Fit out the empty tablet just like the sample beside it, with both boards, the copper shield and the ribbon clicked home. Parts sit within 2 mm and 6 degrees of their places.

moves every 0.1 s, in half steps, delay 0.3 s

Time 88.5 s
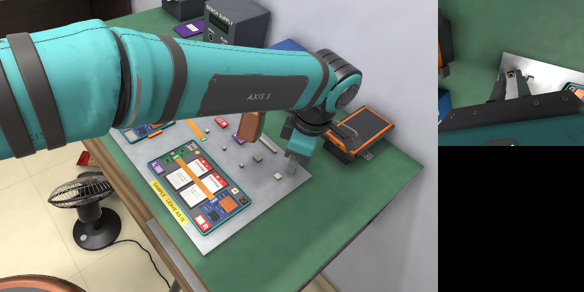C549 R551641355500600500460500408022

R499498498500500500490
hold
hold
hold
hold
hold
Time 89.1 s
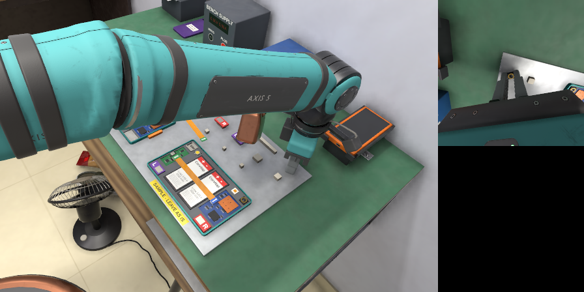C549 R551641355500600500460500408014

R498488501
R496478500
R488466503500502500500
R475462509500504500500
R453466518500508500500
R432474528500514500500
R409484537500518500500
R393490545502520499500
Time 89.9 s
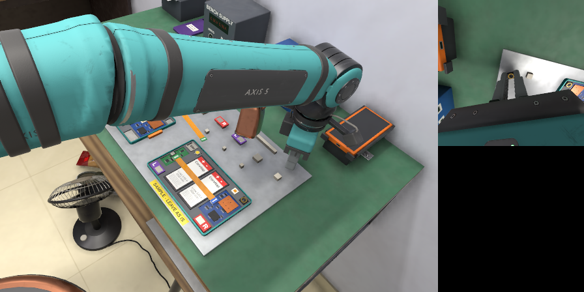C549 R549636356500600500459500409014

R383496548502522499500
R379498550500524500500
R378498549501524502500
R377496550501524502500
R378496550501524502500
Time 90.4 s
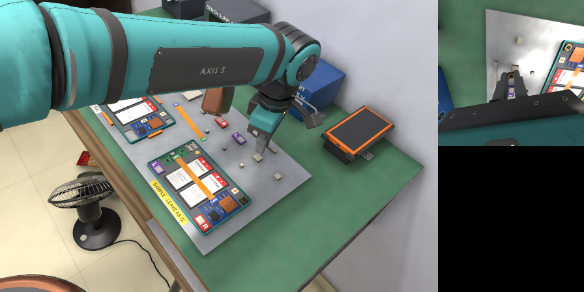C549 R529634365501600500447500415014

R378498551501524502500
R380498550501524502500
R382498548501522501500
R393500544501520501500
R406504539501518501500
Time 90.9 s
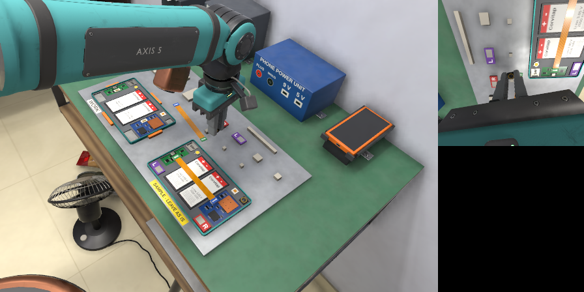C549 R501634377500600500431500427014

R427512528501514501500
R449514519500510500500
R471510510
R486506504
R496502499502500501500
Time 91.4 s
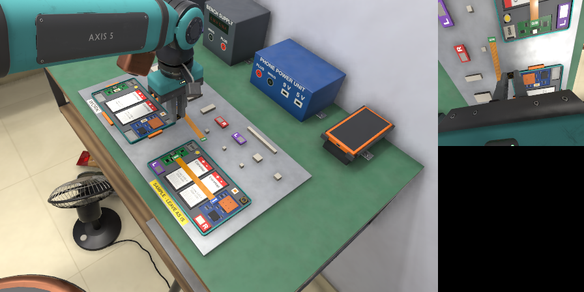C549 R483635384500600500423500436014

hold
R500498497
hold
hold
hold
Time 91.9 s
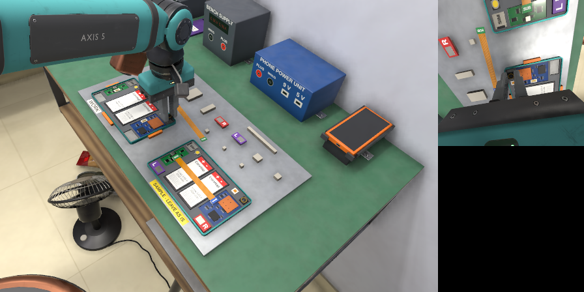C549 R481637385500600500422500437014

hold
R498504499
R498510499
R498514499
R498512499
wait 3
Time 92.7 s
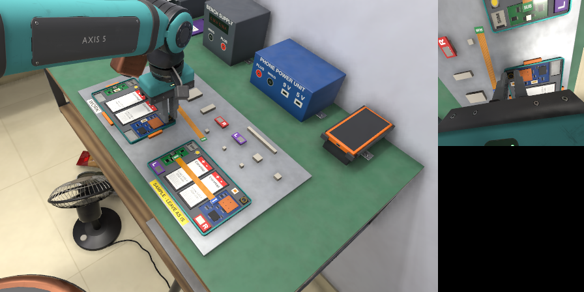C549 R481639385500600500422500437014

R500498497500500500506
hold
hold
hold
hold
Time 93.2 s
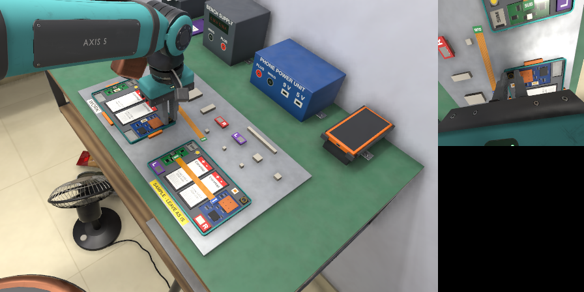C549 R481640385500600500422500437020

hold
R498488499
R501480498
R507470498
R517466498500500500507
R535470498
R552476499
R572486500
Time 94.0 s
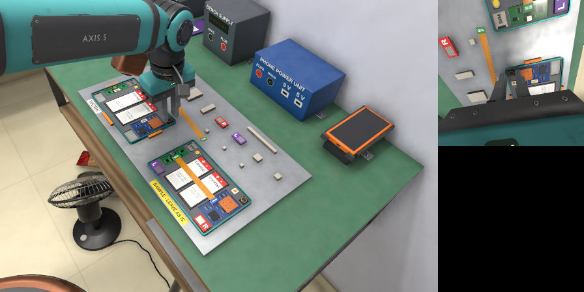C549 R483635385500600500422500437027

R584492498
R591496499
R591498496501502498500
R585498497
R575500496
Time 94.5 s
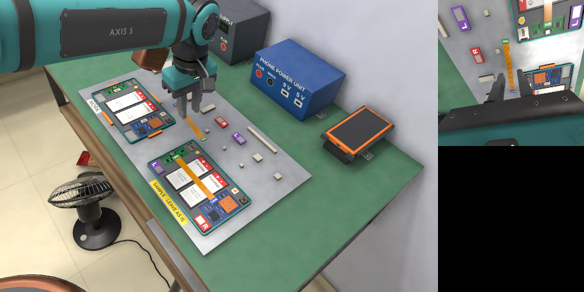C549 R499633386499600500422499437027

R558502498
R540502498
R520502498
R507500498
hold
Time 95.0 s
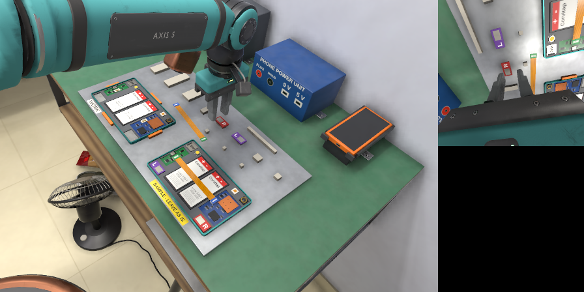C549 R512634386500600500422500438027

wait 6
R500504497
R500510497
R500518497
R498520499
R498516499
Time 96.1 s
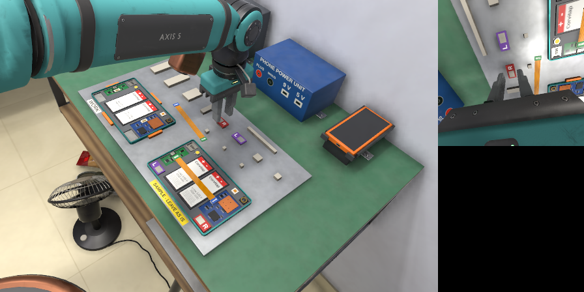C549 R513635386500600500422500438027

R498510499
hold
hold
hold
R500498497500500500490
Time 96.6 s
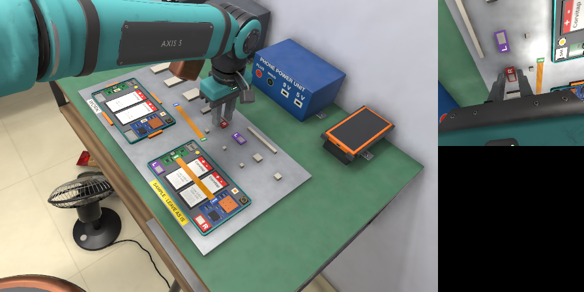C549 R512639386500600500422500438027

hold
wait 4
R498488499
R497480498
R488476496
R475478490
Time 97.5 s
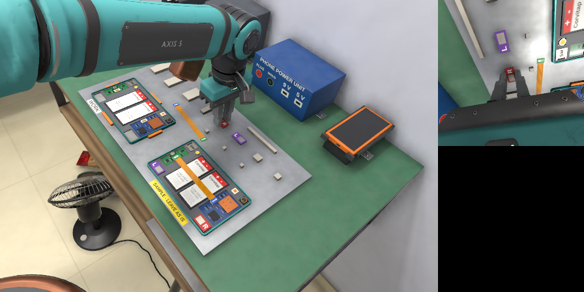C549 R513639386500600500422500438019

R450482486
R427484480
R405488475
R388492470
R378496467
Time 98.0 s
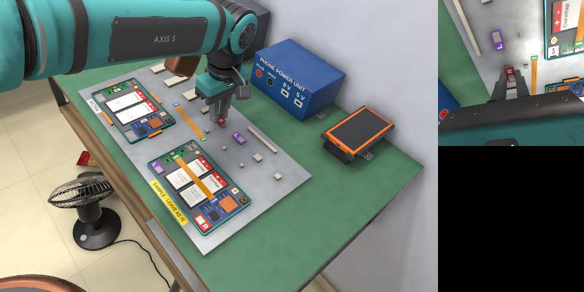C549 R508635385500600500422500438019

R375498465
R375498465
R376498466
R387500469
R401504473
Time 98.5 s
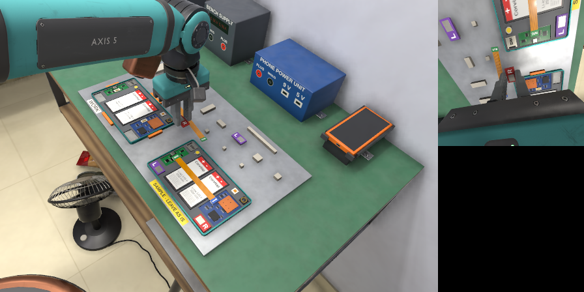C549 R484634379501600500422501438019

R425508479
R447512486
R469510491
R487506494
hold
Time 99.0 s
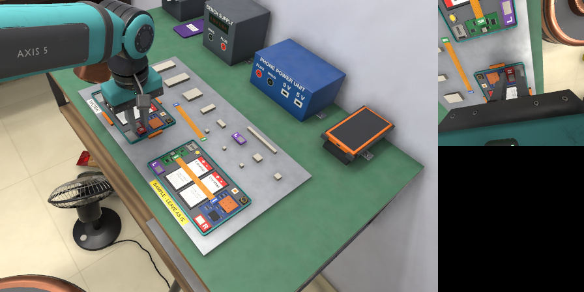C549 R463635373501600500422501438019

R498500499
hold
hold
hold
hold
hold
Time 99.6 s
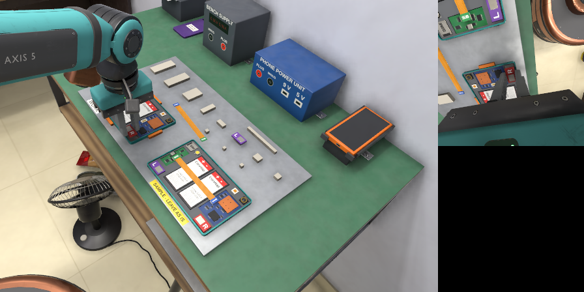C549 R460637373500600500422500438019

R500504497
R500510497
R500514497
R500512497
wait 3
R498498499500500500505
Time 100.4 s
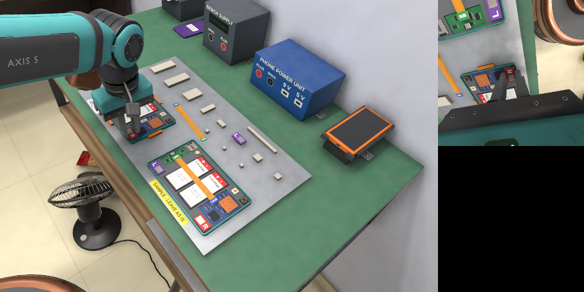C549 R460639373500600500422500438019

hold
hold
hold
hold
hold
R500488497
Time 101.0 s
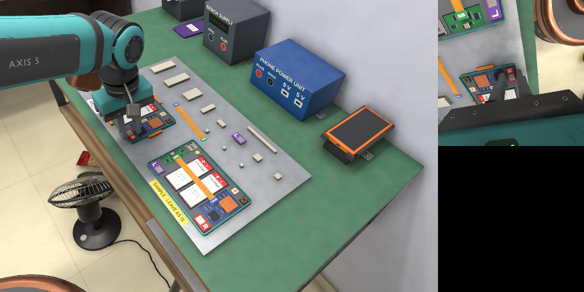C549 R460640373500600500422500438024

R501480498
R510470497
R522468497500500500503
R547470499
R570476499
R594486498
R609492498
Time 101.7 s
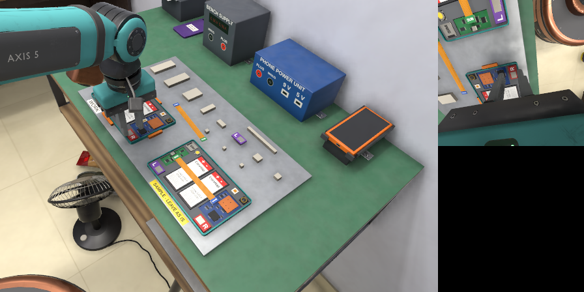C549 R465634373500600500422500438027

R619496498
R624496499
R624498499
R625498498
R624498499
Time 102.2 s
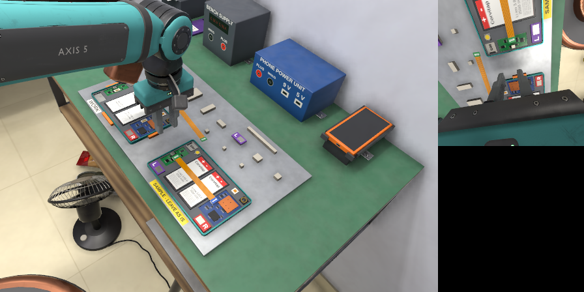C549 R489633373499600500422500438027

R621498497
R609498498
R597500498
R572502499
R550502499
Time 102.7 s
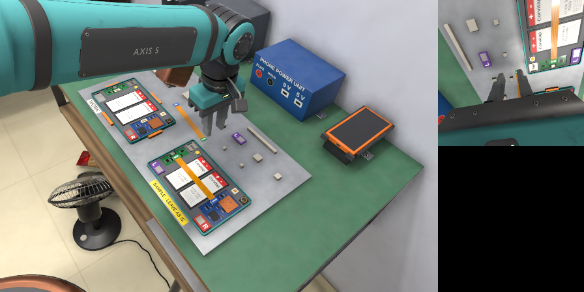C549 R514633373499600500422500438027

R528502497
hold
hold
R498498499
hold
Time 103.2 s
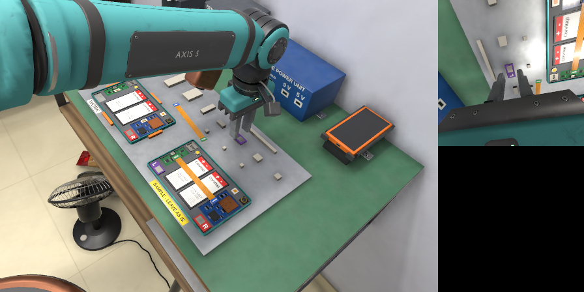C549 R523634373500600500422500438027

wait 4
R498504499
R498512499
R498518499
R500520497
R500516497
R500510497
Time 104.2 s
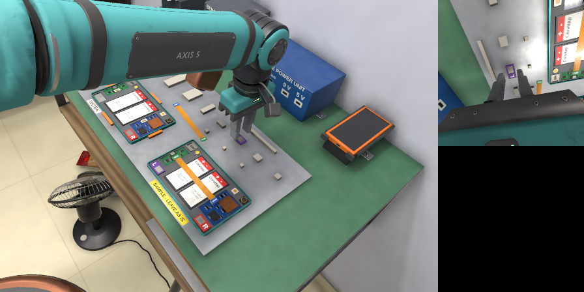C549 R523636373500600500422500438027

hold
R497500498
hold
R498498499500500500490
hold
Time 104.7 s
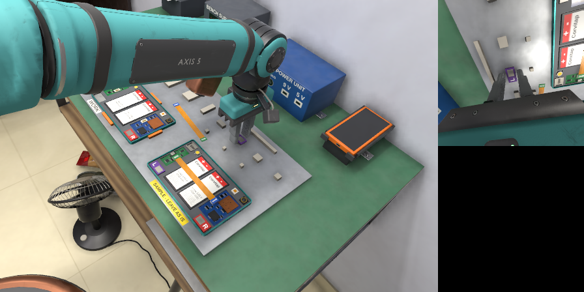C549 R523639373500600500422500438027

hold
hold
hold
hold
R500488497
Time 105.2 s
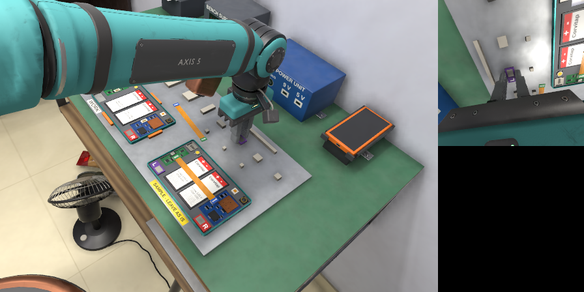C549 R523639373500600500422500438019

R497480498
R487476500
R472478506
R449482516
R427484524
R403488533
R386492537
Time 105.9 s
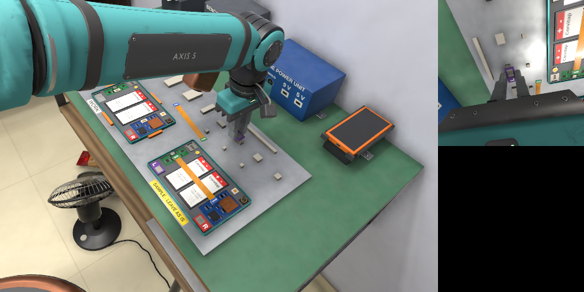C549 R518635375500600500422500438019

R374496540
R370498542
R367496543
R369498544
R369496544
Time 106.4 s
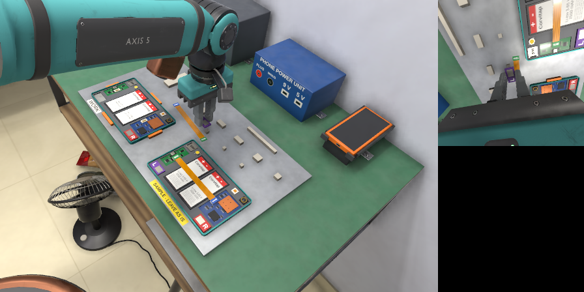C549 R496634382500600500422500438019

R369498544
R367498543
R367496543
R369496544
R373498542
